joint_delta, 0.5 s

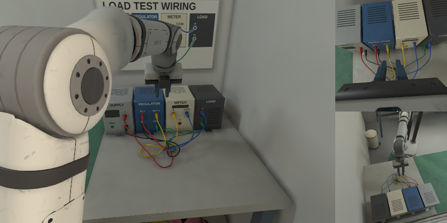R joints -3 15 81 14 56 -28, 671 73 219, 45 22 -87, 43 -90 0, 22. Torso joints 268. Base. Camera 54 -167 480, 84 30 -45, 34 -94 1

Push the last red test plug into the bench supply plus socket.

done
